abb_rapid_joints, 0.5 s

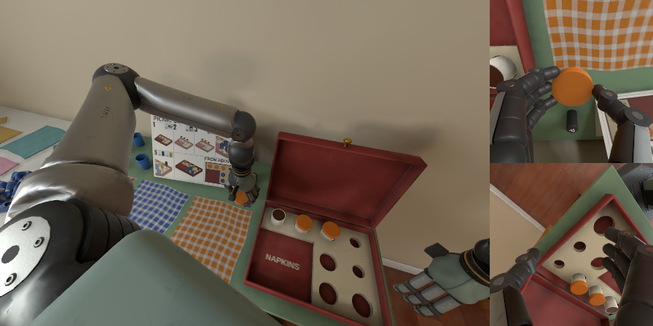R joints 122 55 -128 129 -70 7 7, 418 -276 170, 2 0 -100, -89 46 -1, 85, tips 0 -52 145, 23 50 147, 0 50 147, -23 50 147. L joints 104 50 -116 123 -73 0 79, 430 245 120, 0 1 -100, -14 99 1, 52, tips 0 37 145, 23 -24 146, 0 -33 147, -23 -25 147. Torso joints 772. Base. Head 32 46. Camera 123 43 680, 59 36 -72, 52 -85 0
T_ROB_R: MoveAbsJ [122.5,54.9,-128.0,128.7,-70.1,6.6,6.8], vmax, fine, tool0;
T_ROB_R: g_MoveTo 84.7;
T_ROB_R: Set_thumb [0.0,-52.0,145.2];
T_ROB_R: Set_index [23.0,50.4,147.0];
T_ROB_R: Set_middle [0.0,50.4,146.7];
T_ROB_R: Set_ring [-23.0,50.2,147.0];
T_ROB_L: MoveAbsJ [104.4,50.3,-115.7,123.1,-73.3,-0.3,78.6], vmax, fine, tool0;
T_ROB_L: g_MoveTo 52.0;
T_ROB_L: Set_thumb [0.0,36.7,144.8];
T_ROB_L: Set_index [23.0,-23.6,146.3];
T_ROB_L: Set_middle [0.0,-33.0,146.6];
T_ROB_L: Set_ring [-23.0,-25.3,146.9];
Set_torso [772.5];
Set_base [0.0,0.0,0.0];
Set_head [31.6,45.8];

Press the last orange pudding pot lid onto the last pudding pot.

T_ROB_R: MoveAbsJ [122.3,54.9,-128.1,128.8,-70.0,6.4,6.8], vmax, fine, tool0;
T_ROB_R: g_MoveTo 84.8;
T_ROB_R: Set_thumb [0.0,-52.4,145.2];
T_ROB_R: Set_index [23.0,50.7,147.0];
T_ROB_R: Set_middle [0.0,50.7,146.7];
T_ROB_R: Set_ring [-23.0,50.6,146.9];
T_ROB_L: MoveAbsJ [104.1,33.5,-114.2,117.8,-70.5,3.0,90.1], vmax, fine, tool0;
T_ROB_L: g_MoveTo 37.1;
T_ROB_L: Set_thumb [0.0,20.7,141.8];
T_ROB_L: Set_index [23.0,-15.4,144.3];
T_ROB_L: Set_middle [0.0,-23.5,144.7];
T_ROB_L: Set_ring [-23.0,-15.7,144.7];
Set_torso [773.7];
Set_base [0.0,0.1,0.0];
Set_head [31.4,45.7];
